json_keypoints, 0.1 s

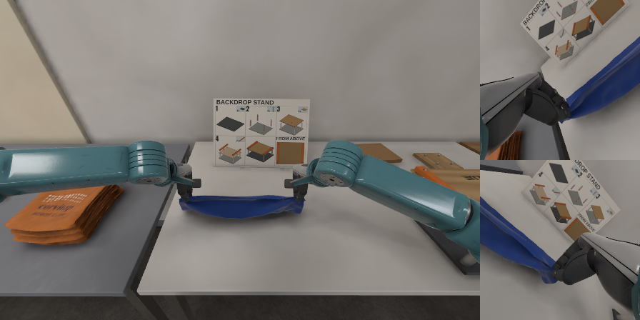R 562 -169 112, 1 0 -100, 100 -1 1, 0, tips 13 35 124, 17 49 125, 5 50 125. L 564 155 112, 1 0 -100, -100 0 -1, 0, tips 15 -34 124, 21 -49 125, 5 -47 125. Base. Head 0 36. Camera 184 0 509, 81 0 -58, 0 -100 0
{"right": {"points": [561.1, -169.1, 232.3, 552.3, -169.2, 112.2, 572.3, -169.3, 112.4], "thumb": [12.8, 34.9, 124.5], "index": [17.2, 48.7, 124.8], "middle": [4.6, 49.8, 124.8]}, "left": {"points": [562.7, 155.4, 232.4, 553.7, 155.2, 112.3, 573.7, 155.1, 112.5], "thumb": [15.1, -34.5, 124.2], "index": [20.8, -48.5, 125.0], "middle": [4.5, -47.5, 125.1]}, "base": [0.0, 0.0, 0.000], "head": [-0.001, 0.620]}

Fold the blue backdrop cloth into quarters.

{"right": {"points": [527.3, -168.3, 202.7, 517.8, -168.4, 82.7, 537.8, -168.6, 82.8], "thumb": [17.0, 55.8, 117.1], "index": [19.4, 35.7, 119.1], "middle": [4.9, 44.2, 121.9]}, "left": {"points": [528.2, 155.6, 202.7, 518.4, 155.4, 82.7, 538.6, 155.4, 82.7], "thumb": [17.0, -53.3, 118.0], "index": [19.8, -35.8, 119.4], "middle": [4.7, -41.9, 122.1]}, "base": [0.1, -0.1, 0.000]}
